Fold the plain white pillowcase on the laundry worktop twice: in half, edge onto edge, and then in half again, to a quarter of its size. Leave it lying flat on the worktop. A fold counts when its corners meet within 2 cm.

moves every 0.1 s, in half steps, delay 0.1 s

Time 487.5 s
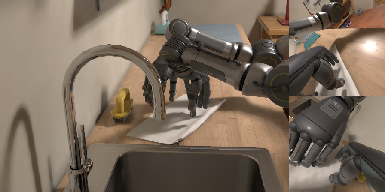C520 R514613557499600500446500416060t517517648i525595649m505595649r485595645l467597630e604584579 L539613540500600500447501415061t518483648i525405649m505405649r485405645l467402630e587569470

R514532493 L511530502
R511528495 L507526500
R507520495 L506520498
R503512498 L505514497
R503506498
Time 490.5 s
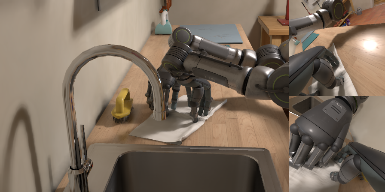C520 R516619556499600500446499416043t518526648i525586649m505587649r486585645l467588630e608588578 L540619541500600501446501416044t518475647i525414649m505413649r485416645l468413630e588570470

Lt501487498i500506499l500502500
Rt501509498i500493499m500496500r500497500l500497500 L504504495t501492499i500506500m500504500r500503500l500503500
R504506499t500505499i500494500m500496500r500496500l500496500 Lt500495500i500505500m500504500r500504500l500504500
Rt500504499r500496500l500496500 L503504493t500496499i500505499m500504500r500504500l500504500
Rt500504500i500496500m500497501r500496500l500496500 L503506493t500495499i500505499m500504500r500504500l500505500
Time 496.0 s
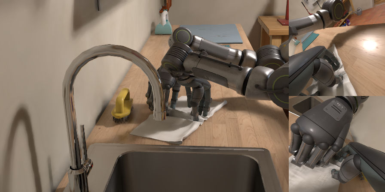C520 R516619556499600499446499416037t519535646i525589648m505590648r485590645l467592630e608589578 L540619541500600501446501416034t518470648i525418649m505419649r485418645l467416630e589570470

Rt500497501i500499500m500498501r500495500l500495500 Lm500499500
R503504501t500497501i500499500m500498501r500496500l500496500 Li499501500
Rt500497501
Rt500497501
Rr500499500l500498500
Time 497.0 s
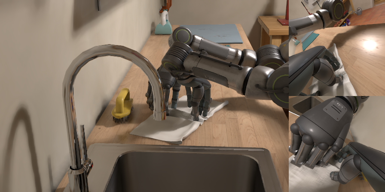C520 R516619556499600500446499416049t518523648i525589649m505589649r485591645l467593630e608588578 L540619541500600501446501416034t518470649i525419650m505418649r485418645l467416630e589570470

R501504497502500496500t499494500i500505500m500505501
Rt500498500i500504500m500504501 L504506495
Rt500501500i500504500m500504501
Lt500500499
Li500499499
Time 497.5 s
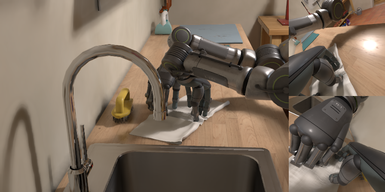C520 R516619556500600501446500416059t518517648i525595649m505593649r485594645l467597630e607588578 L540619541500600501446501416034t518470648i525419650m505418649r485418645l467416630e589570470

Ri501501500
Li500498500
Ri501500500 Lt501500500i500497500
R503504498503500498500 Lt501497500i500501500m500501500r500503500l500503500
Lt501492499i500503500m500502500r500505500l500504500
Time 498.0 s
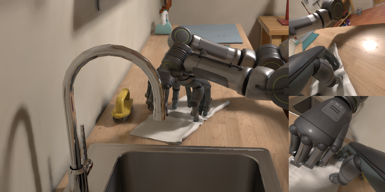C520 R516619556500600501446500416059t518518648i525595649m505594649r485594645l467597630e607588578 L540619541500600501446501416034t518470647i525418649m505418649r485418645l467416630e589570470

R503502498505500497500i500499500 Lt501487497i500506499m500503499l500504500
R501502497505500497500t500499500i500500501m500504501r500501500l500501500 Li500506499m500503499l500503500
R502502499505500497500t500498500i500501501m500505501r500502500l500502500 Lt500497500i500503500m500502500r500502500
R503502501t500499500r500501500l500501500 Lt500503501i500500501l500502500
R504504502t500497500i500504500m500507501r500503500l500503500 Lt500504502r500502500l500502500
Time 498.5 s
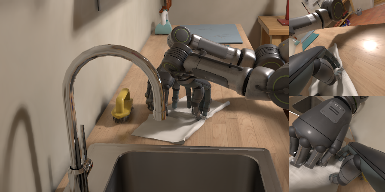C520 R516619556501600503446503416061t518517648i525595650m505596649r485596645l467598630e606588577 L541620541500600501446501416019t518459646i525423648m505422648r485424645l467421630e589571470

R505504504t500499500i499502500m500504501r500501500l501500500 Lt500504501r500502500l500503500
R506504505t500497500i499505500m500506501r500503500l501503500
Rt500497500i500505500m500507501r500503500l500503500 Lm500501501r500502500
R505504504t500497500i500504499l500503500 Lt500502501
Ri500503499 Lt500502501
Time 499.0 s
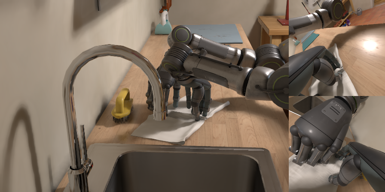C520 R517619557501600503446503416070t518513648i525601650m505601649r485599645l467602630e607588577 L541619541500600501446501416022t518463647i525423649m505423649r485427645l467424630e589571470

Ll500501500
Ri500499500m500503500 Lr500501500
Ri500497501
Rm500502501
Ri500498500m500501501
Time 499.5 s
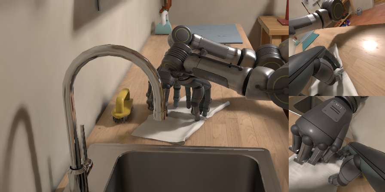C520 R517619557501600503446503416072t518512648i525601649m505602649r485600645l467603630e607588578 L541619541500600501446501416022t518463647i525423649m505423649r485428645l467425630e589571470

hold
Rm500500501
Ri500499500
hold
Rm500500501 Lt500503501i500499501m500499500r500498500l500498500
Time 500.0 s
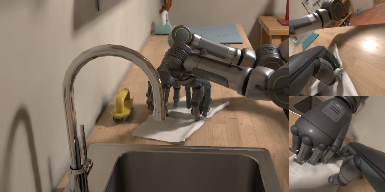C520 R517619557501600503446503416071t518512648i525599649m505601649r485600645l467603630e607588578 L541619541500600501446501416022t518463647i525423649m505423649r485428645l467425630e589571470

R503506501499500498500 Lt500504501i500498501m500498500r500494500l500495500
Rm500499500 Lt500508500i500494500m500494500r500489500l500490500
R504506502t500498500i500502500m500501500r500502500l500502500 Lt500509500i500493500m500494500l500491500
R505506504m500502500 Lt500509500i500493500m500494500
R508504504502500499500t500498500i500503500r500502500 Lt500507501i500494501
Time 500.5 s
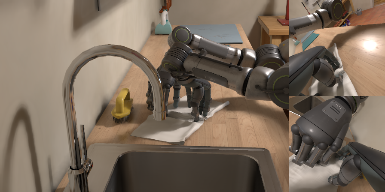C520 R517619557501600502446502416072t518511648i525600649m505601649r485601645l467604630e607588578 L541619541500600501446501416033t518469647i525419649m505418649r485417645l467415630e589570470

R508504504t500497500i500504500m500503501r500503500l500502500 Lt500505501m500497501
R506504505i500504500
R506504505t500495500i500506500m500505501r500504500l500503499 Lt501497500i500501500m500500501r500503500l500503500
R506504505i500503500 Lt501490498i500504499m500502499r500504500l500504500
Rt500498500 Lt501485497i500507499m500504499
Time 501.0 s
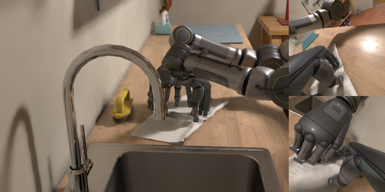C520 R517619558500600502446501416082t518506648i525607649m505606649r485605645l467608629e608588579 L541619541500600501446501416038t518472648i525416649m505416649r485418645l467416630e589570470

Ri500499500
Lt500495500r500501500l500502500
Lt500501501i500501500r500503500l500503500
Lt500504501
Lt500504501m500501501r500503500l501503500
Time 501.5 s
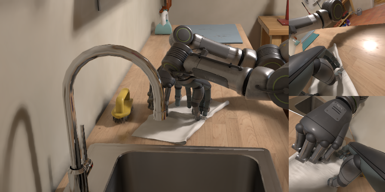C520 R518619558500600502446501416084t518505648i525606649m505608649r485606645l467609629e608588579 L541620541500600501446501416022t518460646i525422648m505419648r485422645l467420630e589571470

Rm499500500 Lt500504501i500499501
Rm500499500 Lt500503501m500500501
Lt500503501
Lr500501500l500501500
L502502496
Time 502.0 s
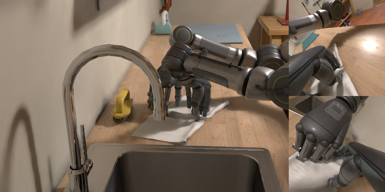C520 R518619558500600502446502416084t518505648i525606649m505608649r485606645l467609629e608588579 L541619541500600501446501416026t518464647i525422649m505420649r485424645l468422630e589571470

R504496499m500499501 L502498496t500503501r500499500l500498500
R504488502t500501500i500498500m500498501r500498500l500495501 L502492496t500504501i500498500r500495500l500495500
R508478512502504499500t500505500i500495500m500494500r500495500l500492501 L502486496t500505500i500497500m500499500r500493500l500493500
R513472525500508500500t500508500i500492500m500491500r500491500l500490501 L502480496t500504500
R518470541498514501500t500510500i500490500m500490500r500490500l500490500 L505480497t500506500i500496500m500496500r500494500l500494500
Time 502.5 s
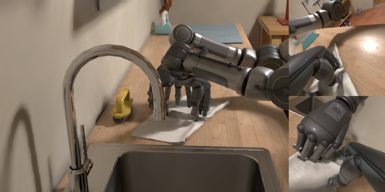C520 R518618559501600502446502416077t518508648i525602649m505603649r485603645l467601630e608588580 L540619541501600501446501416032t518469648i525419649m505419649r485419645l467417630e589571470

R524476556498518501500t500510500i500489500m500490500r500489500l500490500 L505482497t500507500i500494500m500494500r500494500l500493500
R527482564498520501500t500510500i500489500m500489500r500490500l500490500 L505488497l500495500
R527484567498520501500t500510500i500489500m500489500r500489500l500490500 L503490498m500497500
R527486567498520501500t500510500i500490500m500489500r500489500l500496500
R527488567498522501500t500510500i500495500m500495500r500495500l500496500 L502492496
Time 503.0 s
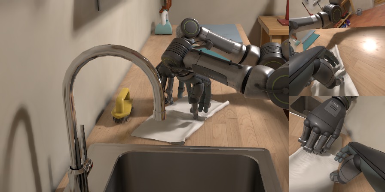C520 R522614571500600501436501423044t518524648i525585649m505586649r485585645l467585630e613589589 L541616541500600501446501416045t518476648i525413649m505413649r485413645l467410630e589570470

R529490563498524501500t500504500i500496500m500495500r500497500
R530494557500526500500t500500499i500499500m500499500 L505494497
R530498550501530502500t500504499i500496499m500497499 L505494497
R528504541501532502500t500502500i500499500m500499500r500499500
R528508537501536502500t500504500i500498500m500498500
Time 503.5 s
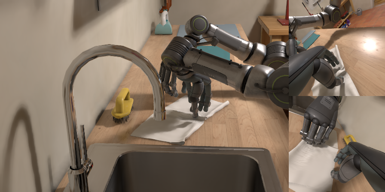C520 R527613582499600500424500435030t518532648i525578649m505580649r485580645l467583630e621590598 L541615541500600501446501416045t518476648i525413649m505413649r485413645l467410630e588570470

R528510534501536502500t501509498i500495499m500497499
R530508533503538501500t500499500i500501500m500500499
R530510533503538501500m500501500
R530510533504538502500t499495501
R529510531502536503500
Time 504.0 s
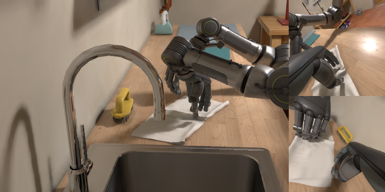C520 R533615589499600502410500456028t518533648i525579649m505579649r485580645l467583630e631595603 L541615541500600501446501416045t518476648i525413649m505413649r485413645l467410630e588570470

R528508529502534503500
R524506527501530502500
R520506522501524502500
R516504516502518499500
hold
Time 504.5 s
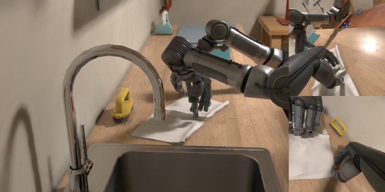C520 R537617595498600503403498476029t518532648i525579649m505579649r485580645l467583630e638599605 L541615541500600501446501416045t518476648i525413649m505413649r485413645l467410630e588570470

hold
R502498499500502500500
hold
hold
hold
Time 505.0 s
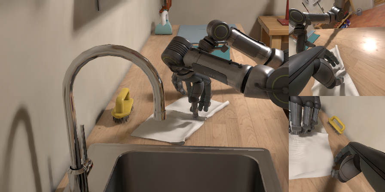C520 R538617596498600503402499479029t518532648i525579649m505579649r485580645l467583630e640599605 L541615540500600501446501416045t518476648i525413649m505413649r485413645l467410630e588570470

R503502498501500502500
R503506498
R503510498499500503500
R503510498
R502508499
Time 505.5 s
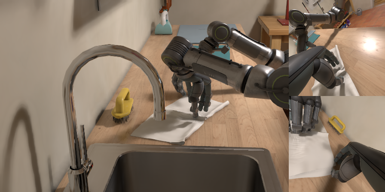C520 R538618596497600503402498479029t518532648i525579649m505579649r485580645l467583630e640600605 L541615540500600501446501416045t518476648i525413649m505413649r485413645l467410630e588570470

R503506498t500501500i500499500m500499500r500498500l500498500
Rt500502500m500500501r500496500l500495500
R506502498t501508498i500496499m500499499r500495500l500495500
R507502500t501514497i500493499m500497499l500496500
R507500500t501515496i500493498m500496498r500498500
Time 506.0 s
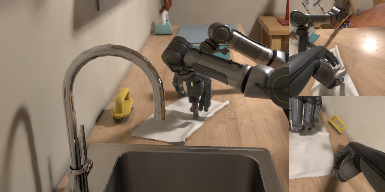C520 R538619596497600503402498479022t518537647i525576649m505578648r485575645l467578630e641600605 L541615540500600501446501416045t518476648i525413649m505413649r485413645l467410630e588570470

R510498500
R510498500t501505499i500496499m500497500r500498500l501498500
R510498500i500498500
R509498499t500502500i500498500m500498500r500498500l500498500
Rt500502500i500498500m500498500r500497500l500498500
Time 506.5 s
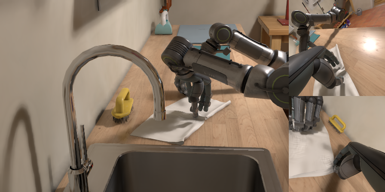C520 R540620597497600503402498479004t519550644i525569647m505573648r485573645l468575630e643601606 L541615540500600501446501416045t518476648i525413649m505413649r485413645l467410630e588570470

Rt500503500i500497500m500497500l500497500
Rr500498500
R503496498t500503500i500497500m500497500r500498500l500497500
R503494498t500503499i500497499r500497500l500497500
R503488498t500503499i500496499m500497500r500497500
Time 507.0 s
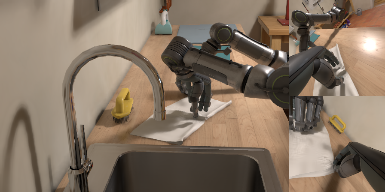C520 R540620597497600503402498479000t519553644i525567647m505569648r485569645l467571630e643601606 L541615540500600501446501416045t518476648i525413649m505413649r485413645l467410630e588570470

R502482499t500501500i500497500r500497500l500498500
R501474497t500499501i500498500m500499500
R501478497t499488503i500504501m500503501r500504500l500504500
Rt499489503i500504501r500505500
hold
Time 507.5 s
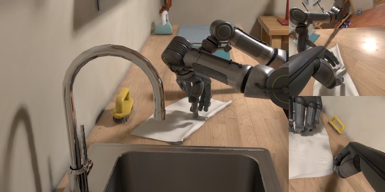C520 R540617597497600503402498479004t518546646i525568648m505569648r485568645l467571630e643600607 L541615541500600501446501416045t518476648i525413649m505413649r485413645l467410630e588570470

hold
hold
R498492490500496500500t500497500i500503500m500503500r500503500l500503500 Lt500498500i500502500m500503500r500503500l500502500
R492484478497490499500t500494500i500506500m500506500r500506500l500507500 L505498497500502500500t500499500i500501500m500501500r500504500l500504500
R483476465496482498500t500491500i500509500m500509500r500509500l500509500 L505498497500504500500t500495500i500502500m500501500
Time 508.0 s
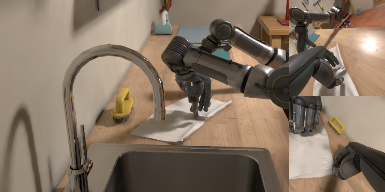C520 R540616596497600503402498478014t518540648i525571649m505572649r485572645l467575630e642599607 L541615541500600501446501416043t518475648i525414649m505414649r485414645l467411630e588570470

R475474454495476496500t500490500i500511500m500510500r500510500l500510500 Lt500499500m500501500l500501500
R470476446496468498500t500489500i500511500m500511500r500511500l500510500 L505498497500504500500t500501500i500499500m500501500l500501500
R467480442497462499500t500489500i500511500m500511500r500511500l500511500 L505496497500504500500t500495500i500502500m500502500
R465484439498458501500 Lt500500501i500501500
R462488439500456500500 L505496497500504500500t500499500
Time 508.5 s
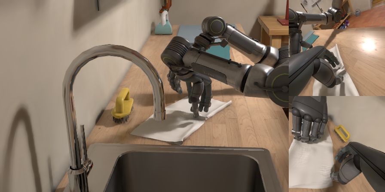C520 R534612587498600500408498460047t517524648i525588649m505589649r485589645l467591630e634597604 L541615540500600501444501417038t518471648i525416649m505416649r485417645l467414630e588570470

R460490435500456500500 Lt500493498i500504499m500503499
R459492434500456500500 L505498497t500499500i500501500m500501500
R461494432500456500500 L505498497501502502500
R462496431498458501500 L505498497501504502500
R466500426498464501500
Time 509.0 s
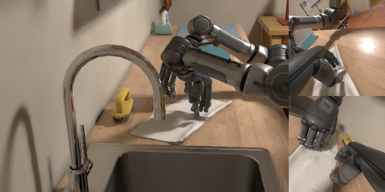C520 R526611575499600499424499435051t517521648i525590649m505591649r485591645l467593630e622593596 L541615540500600501442501418035t518470648i525417649m505418649r485417645l467414630e588569471

R468506422500470500500 L505498497500504500500
R473512422500476500500 L506498498500504500500
R479514427501482502500
R485512440501486502500
R491508455 L505496497500502500500
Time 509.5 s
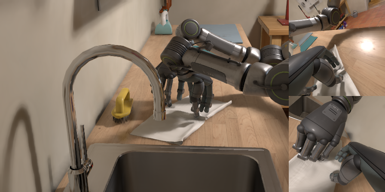C520 R520614561499600499437498422051t517521648i525590649m505591649r485591645l467593630e612590585 L541616540500600501440501420036t518471648i525417649m505418649r485417645l467414630e588568471

R495504472500494500500
hold
hold
R502498496
hold
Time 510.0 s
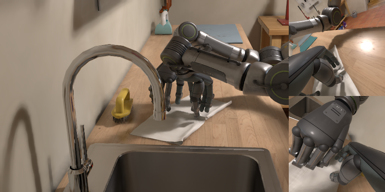C520 R519615557499600499440499420051t517521648i525590649m505591649r485591645l467593630e610590581 L541615540500600500440501420036t518471648i525417649m505418649r485417645l467414630e588568471

hold
hold
R503504498 L503504498
R502510499 L503510498
R502518499 L503516498
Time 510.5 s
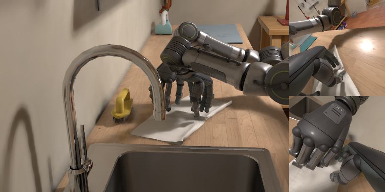C520 R519615557499600499440498420051t517521648i525590649m505591649r485591645l467593630e610590580 L541616540500600501440501420036t518471648i525417649m505418649r485417645l467414630e588568471

R502520499 L503518498
R503520498 L505518497
R502516496 L505514497
R502512496 L505510497
L505506497
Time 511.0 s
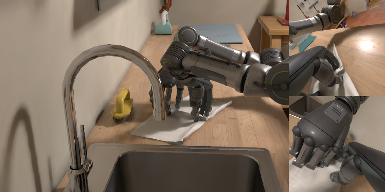C520 R519619557499600499440498420051t517521648i525590649m505591649r485591645l467593630e611592580 L541619541500600501440501420036t518471648i525417649m505418649r485417645l467414630e588568471

R503506498t501500500
L503506498
R502504499 Li501500501
Lt501500500
Rt501499501m500500501 Lm500499500
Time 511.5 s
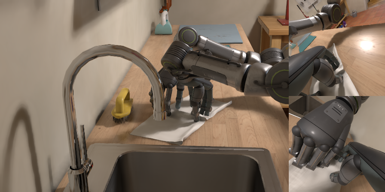C520 R519619557499600499440499420052t517521648i525590649m505591649r485591645l467593630e611592580 L541619541500600500440500420036t518471648i525418649m505418649r485417645l467414630e588568471

hold
Rt501501500i500499500m500499500r500498500
R501506497t501503500r500496500l500497500 Li500498500
R499506496t501509499i500496500m500498500r500494500l500494500 Lt500498500i500501500m500501500r500502500l500502500
R497504492t501515497i500494499m500496499 L504504495t500496499i500503499r500505500l500504500
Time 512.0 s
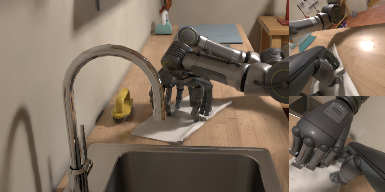C520 R519619557499600499440499420050t518521648i525589649m505590649r485588645l467592630e611592580 L541619541500600501440500420036t518472648i525418649m505417649r485417645l467414630e588567471

R498504490t501517497i500493499m500495499l500496500 Lt501490498i500506499m500502499r500506500l500506500
R498504490t501513498i500493499m500495499r500497500l500497500 L504504495t501485496i499508498m500503499
Ri500494500m500496500r500497500l500497500 L504504495t501486497i499507499
R503504498t500505499i500495499m500496500r500496500l500496500 Li500506499m500503500r500502500l500502500
R507504503t500505499i500495499m500496500r500496500l500495500 Lt500495499r500502500l500502500
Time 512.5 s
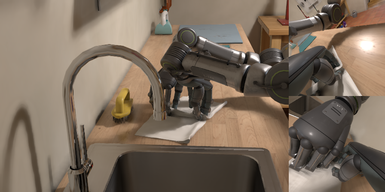C520 R518620556499600499440498420023t519540645i525580648m505582648r485582645l467585630e611592579 L541620541500600501440501420015t519456645i524426648m505421648r485423645l467421630e588568471

R508504509m500496500r500496500 L504504495t500496499i500504499m500503500r500503500l500503500
R510504510i500497500r500497500l500497500 Lt500496499i500504499r500503500l500503500
R511504512t500503500i500497501m500498501r500497500l500497500 Li500505499m500502500
R514504513t500503500m500498501r500497500 Lt501496499m500502500r500502500l500502500
R514506513t500504500i500496500m500497501r500497500l501497499 L504504495
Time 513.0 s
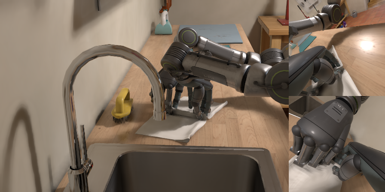C520 R519620557498600498440498420013t519545645i525575648m505577648r485577645l467579630e612592580 L542620541500600501440501420010t518454644i525428648m505425648r485427645l467425630e588568471

R514508513t500504499i500495499m500496500r500497500l501497499
R511506512t500504499r500497500l500497500 Lt501496499i500505499m500501500r500501500l500501500
R508506509i500496499m500497500r500497500l500497500
R507506507t500503499 Lt501495499m500501500
Rr500498500l500498500 L502506496m500501500r500501500l500501500
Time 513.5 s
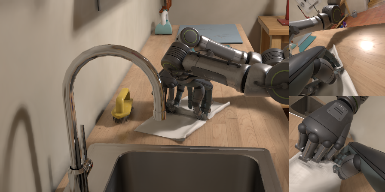C520 R521620559498600498440498420005t519549644i525571647m505572647r485572645l467574630e613593581 L542620541500600501440501420008t519454644i525429648m505426648r485429645l467427630e588568471

Ri500497499 Li499505499m500502500
Rm500499500 Lr500501500
Rt500503500 L504506495500500500500t501495499r500501500l501501500
Lt501494499i500506499
Rm500498500r500499500l500499500 Lm500501500r500501500
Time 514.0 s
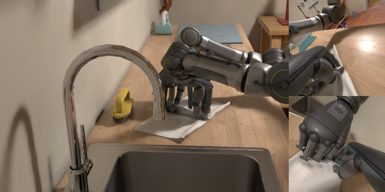C520 R521620559498600498440498420004t519550644i525571647m505572647r485571645l467573630e613593582 L542620541500600501440501420007t518453645i525430648m505428648r485430645l467428630e588568471

Rt500503499i500496500 L502506496t501493498r500502500l500501500
Li500507498m500502500l500502500
Rt500504499i499495499m500498500r500499500l500499500
Rm500498500r500498500
Rl500499500 Lt501492498m500502499r500501500
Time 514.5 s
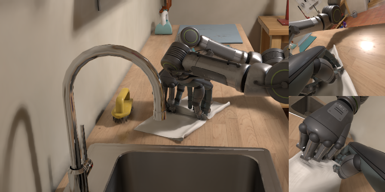C520 R521620559498600498440498420002t519550644i525570648m505571648r485569645l467571630e613593582 L542619541500600501440501420006t518453645i525430648m505429648r485432645l467430630e588568471

R504506502t500503499m500498500l500499500 Lt501494498
R504504502t500502500i500496499 L503504493t501495499i499506499m500501500
R504502502t500501500 L503502493l500501500
R503498501r500499500l500499500 L503498493t501496499
R503488501 L502488496t501495499m500501500r500502500l500501500
R503474501 L502474496l500501500
